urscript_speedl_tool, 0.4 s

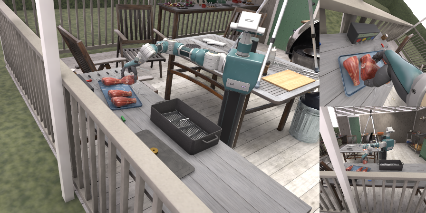R -128 711 1538, -1 100 1, -91 -1 41, 69, tips 15 7 126, 24 92 126, 6 90 125, -10 43 55, -22 42 51. Base. Camera 888, 4 50 86, 100 -8 0

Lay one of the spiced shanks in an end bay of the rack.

speedl(in_tool([0.107, -0.239, -0.001, -0.01, -0.01, -1.14]), a=5)
rq_move(111)
set_thumb([0.000, 0.000, 0.000])
set_index([0.000, 0.000, 0.000])
set_middle([0.000, 0.000, 0.000])
set_ring([0.000, 0.000, 0.000])
set_little([0.000, 0.000, 0.000])
set_base([0.000, 0.000, 0.000])
